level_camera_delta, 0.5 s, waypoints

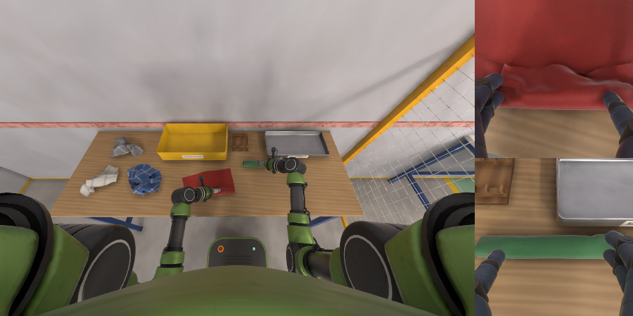R 182 781 469, 1 77 64, 99 -7 7, 118, tips 0 -68 146, 12 67 147, -12 67 147. L -170 839 300, -9 93 36, 98 3 17, 118, tips 0 68 146, 12 -67 147, -12 -67 146. Base. Head 0 58. Camera 881, 0 85 53, 100 0 0

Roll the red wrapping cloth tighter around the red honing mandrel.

R500500500500500500499t500500501i500500500m500500500 L500486508499498501499t500500500i500501500m500500500
